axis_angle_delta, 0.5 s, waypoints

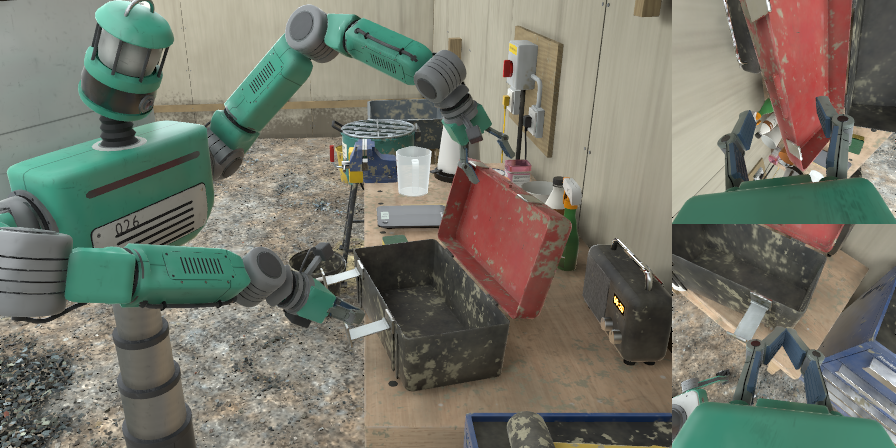R 546 32 1058, 42 70 -58, 86 -52 0, 0. L 659 392 1243, 38 37 -85, -61 -59 -53, 73. Base. Camera 1018 -780 1630, -49 78 -39, 86 52 -4

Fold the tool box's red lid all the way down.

right position: 0.1 0.0 0.0
left position: 3.8 3.7 -7.0; rotation: 0.24 -0.69 -0.68 0.7
base: 0.0 0.0 0.0
